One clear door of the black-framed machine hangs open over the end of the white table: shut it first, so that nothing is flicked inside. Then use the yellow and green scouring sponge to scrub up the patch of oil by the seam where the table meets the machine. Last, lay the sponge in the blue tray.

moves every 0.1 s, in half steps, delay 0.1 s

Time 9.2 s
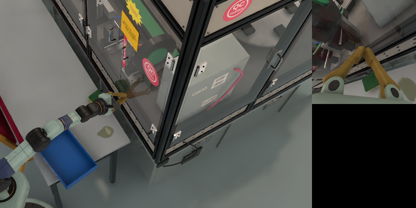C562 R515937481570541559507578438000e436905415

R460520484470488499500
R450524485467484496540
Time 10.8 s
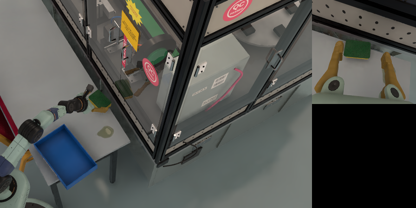C562 R486967491553568551564507424100e427906423

R489514506493492496500
hold
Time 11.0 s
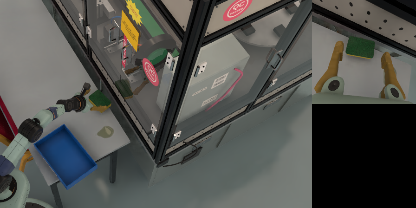C562 R484970493552569551569501428100e427908425

hold
hold
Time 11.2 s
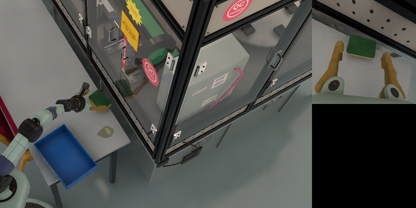C562 R483970493552569550570500428100e427909425

R506518508
R513536515
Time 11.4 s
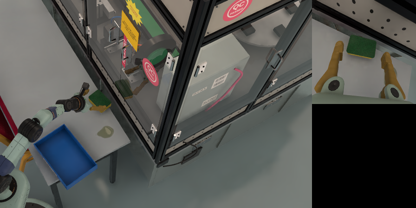C562 R483970493552569550570500428100e427908425

R516544518
R514538517
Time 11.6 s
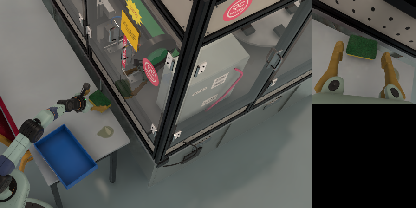C562 R484974494552569550570500428100e428913426

R512532514
R509526511
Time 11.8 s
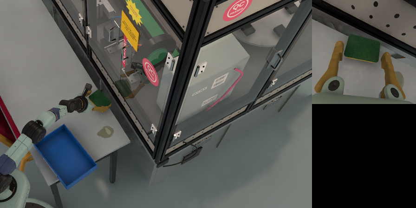C562 R486978496552569550570500428100e428919427

hold
R501504501
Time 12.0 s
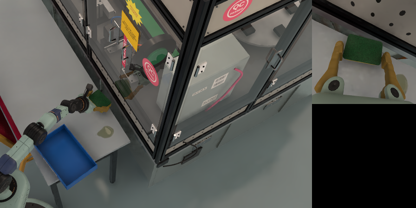C562 R487981498552569550570500428100e429925428

hold
R500500500501500499464
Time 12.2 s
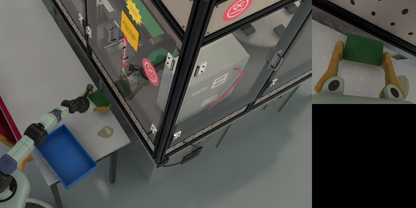C562 R487982498552569550570500428100e429926428

hold
hold
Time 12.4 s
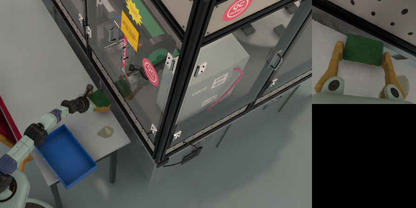C562 R487982498552569551570500428100e429926428

hold
hold
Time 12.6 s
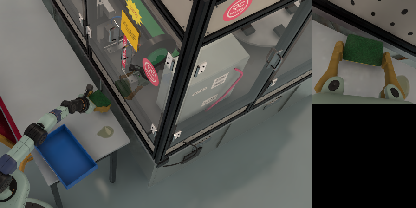C562 R487982498552569551570500428100e429925428

hold
hold
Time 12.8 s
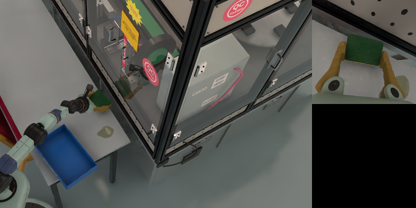C562 R487982498552569551570500428077e429925428

hold
hold
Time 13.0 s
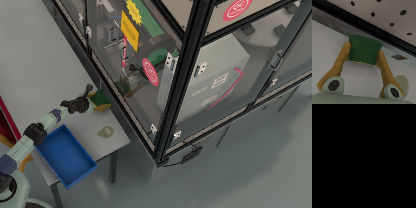C562 R487981498552568551570500428066e429925428

hold
R501486490
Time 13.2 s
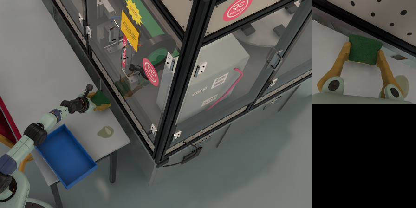C562 R487981498552568551570500428066e429925428

R503468480499502501500
R504466467499508501500
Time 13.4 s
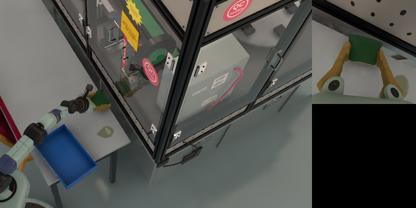C562 R487980497552569551570500428066e429923428

R504476462500510500500
R502488460500512500500
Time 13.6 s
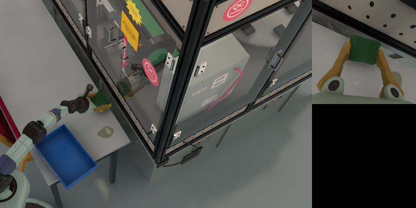C562 R487977494553569549568500427066e429917426

R501498465500512500500
R501502467500512500500
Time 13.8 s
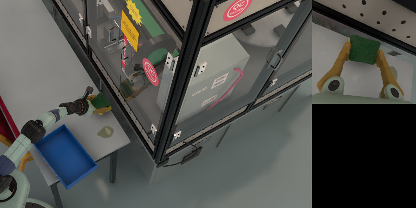C562 R488975490555569547565500424066e429912425

R502502466500512500500
R504502462500512500500
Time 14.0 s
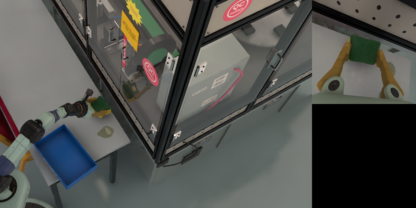C562 R488975486557569545562500422066e428909424

R504502459500514500500
R503504450500516500500
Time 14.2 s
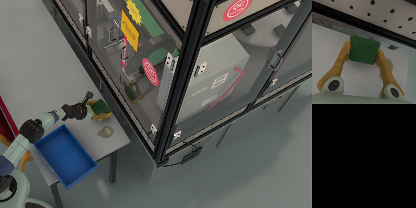C562 R488975483559569543559500419066e428907423

R503504442500520500500
R505504429500524500500
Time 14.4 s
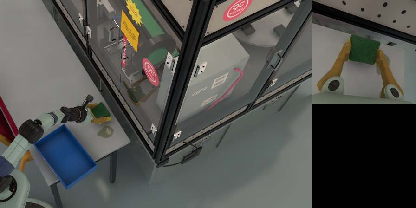C562 R489976478561569540554500416066e428905422

R504504418500528500500
R504504424500526500500
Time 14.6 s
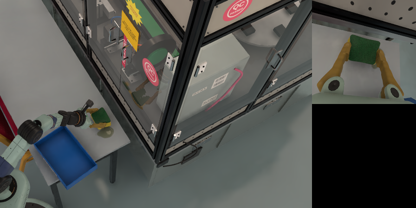C562 R489976471564569535547500412066e428902420

R503504439500520500500
R502504466499512501500
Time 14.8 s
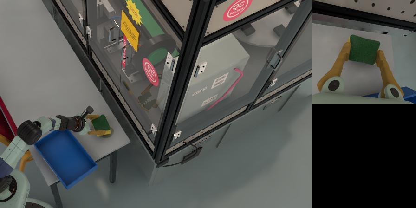C562 R490976463567569529539501408066e427899418

hold
hold
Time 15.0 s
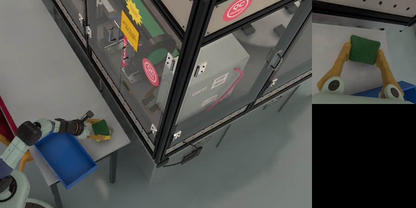C562 R490977458568569526535501406066e428898418

hold
hold
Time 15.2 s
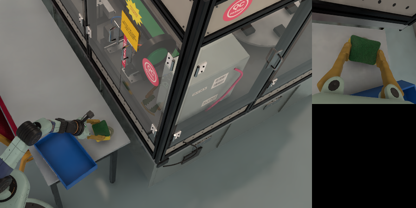C562 R490977458568569525534500406066e428898418

R500512500
R503524500500500500495
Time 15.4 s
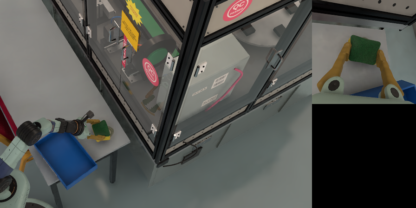C562 R490977458568569525534500406066e428898418

R503528500
R504524499500500500494
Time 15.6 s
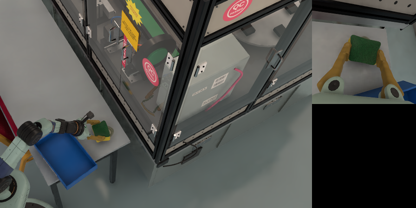C562 R490979458568569525534500406066e428900418

R518518487
R534510477
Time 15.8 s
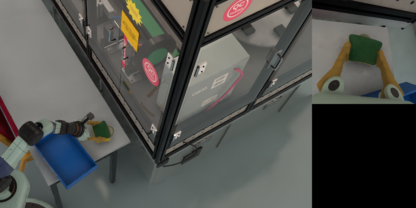C562 R490981458568569525534500406063e429902419

R551506488
R560506510
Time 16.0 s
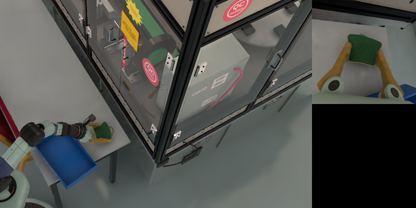C562 R493982456568569525534500406062e431902418

R550504532499500499496
R526504548499500499508
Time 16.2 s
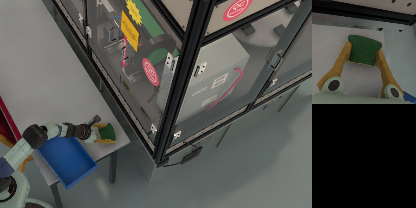C562 R499982457568569525534500406062e433905417

R495504548500500500490
R468504539501498501490
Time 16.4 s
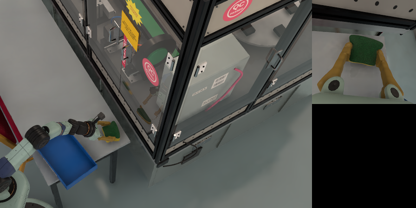C562 R502982461569569524533499406061e434909419

R449504518501498501490
R442504494
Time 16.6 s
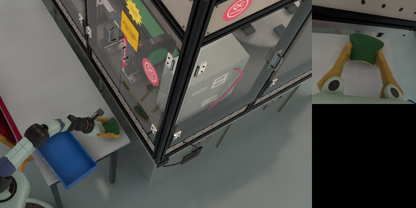C562 R499982464568569524534500406061e432909421

R453504468500500500506
R475504454
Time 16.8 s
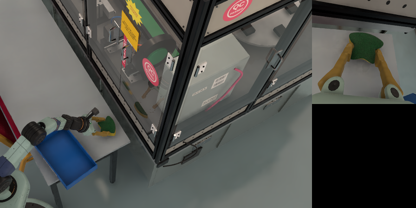C562 R494982464569569525534500406054e430906421

R506504453
R532504464
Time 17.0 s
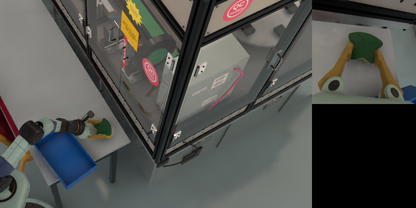C562 R490982460569568525534500406054e429903420

R551504485
R558504509499500501500
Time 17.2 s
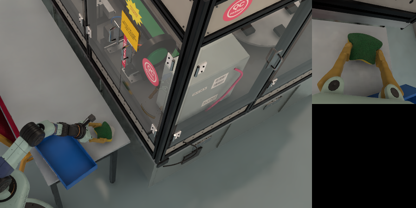C562 R493982456569568525534500406063e431903418

R547504532
R528504546
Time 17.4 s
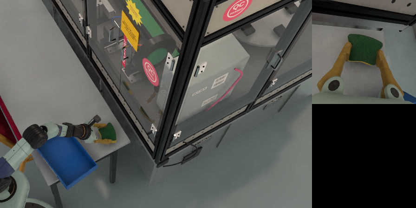C562 R499982457568569525534500406063e433905417

R494504547
R467502537
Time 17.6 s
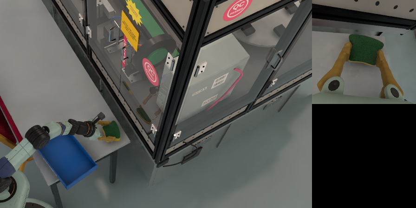C562 R502982461568569524534500406064e434909419

R448502516
R443502492
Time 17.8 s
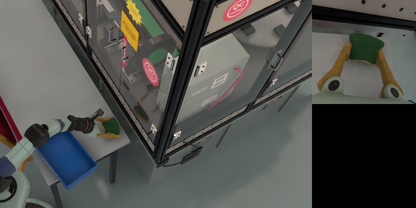C562 R499982464568569524534500406063e432909421

R456504468
R471500458
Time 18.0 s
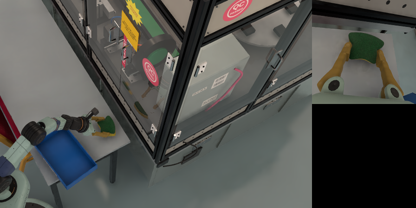C562 R493982464569568525534500406063e430906421

R482474464
R484444476499502501500
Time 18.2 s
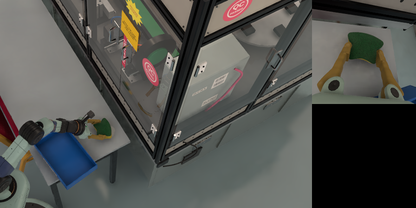C562 R490982460569568525534500406063e429903420

R467428474499510501500
R446428461500516500500
